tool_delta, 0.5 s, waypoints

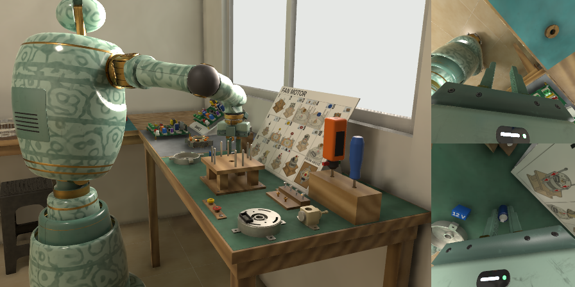R 63 363 1292, 0 100 0, 95 0 -30, 20. L -533 294 1771, 0 100 0, 64 0 76, 32. Base. Camera 389, 0 24 97, 100 1 0

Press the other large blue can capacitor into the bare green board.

R533465448501500505480 L500500500 B500500500
